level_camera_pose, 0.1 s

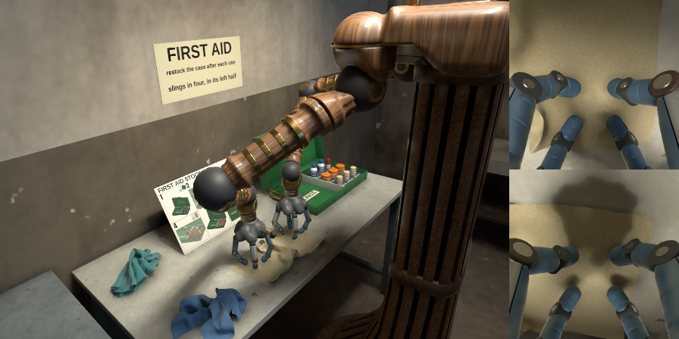R 120 848 1276, 0 100 0, 99 0 11, 55, tips 0 -38 179, 37 0 179, 0 37 179, -38 0 179. L -44 858 1103, 6 100 -5, 10 -6 -99, 50, tips 0 35 179, 35 0 179, 0 -35 178, -35 0 179. Base. Camera 1678, -2 40 92, 100 5 0
R530712569500600500599500511055t500500500i500500500m500500500r500500500 L489714526506600495510494401050t500500500i500500500m500500500r500500500 B500500500

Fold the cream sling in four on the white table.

R530713569500600500599500511056 L489716526506600495510495401050t500501500m499499500
